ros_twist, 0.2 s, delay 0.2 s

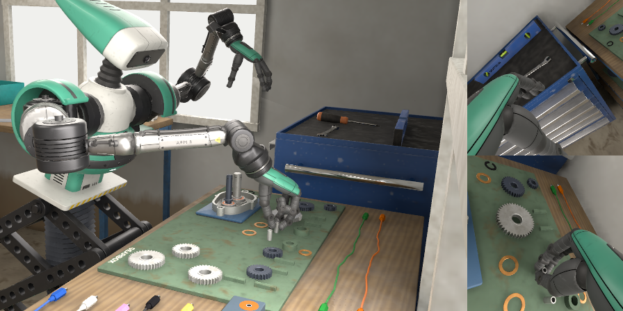R 651 -159 33, 0 0 -100, 70 71 0, 0, tips 15 39 124, 24 53 125, 6 57 125, -9 40 61, -21 39 55. L 379 330 266, 0 0 -100, -100 0 0, 96, tips 15 12 123, 21 -106 124, 4 -106 125, -13 -107 122, -28 -104 102. Base. Camera 963 -1169 422, -37 90 -23, 92 39 5

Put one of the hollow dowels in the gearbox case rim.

right_twist: {linear: {x: -0.094, y: 0.014, z: 0.063}, angular: {x: 0.00, y: 0.00, z: -0.07}}
right_gripper: {position: 0.000}
right_thumb: {thumb_x: 0.000, thumb_y: 0.000, thumb_z: 0.000}
right_index: {index_x: 0.000, index_y: 0.000, index_z: 0.000}
right_middle: {middle_x: 0.000, middle_y: 0.000, middle_z: 0.000}
right_ring: {ring_x: -0.001, ring_y: 0.004, ring_z: -0.005}
right_little: {little_x: 0.000, little_y: 0.000, little_z: 0.000}
left_twist: {linear: {x: 0.000, y: 0.000, z: 0.000}, angular: {x: 0.00, y: 0.00, z: 0.00}}
left_gripper: {position: 0.096}
left_thumb: {thumb_x: 0.000, thumb_y: 0.000, thumb_z: 0.000}
left_index: {index_x: 0.000, index_y: 0.000, index_z: 0.000}
left_middle: {middle_x: 0.000, middle_y: 0.000, middle_z: 0.000}
left_ring: {ring_x: 0.000, ring_y: 0.000, ring_z: 0.000}
left_little: {little_x: 0.000, little_y: 0.000, little_z: 0.000}
cmd_vel: {linear: {x: 0.000, y: 0.000}, angular: {z: 0.00}}
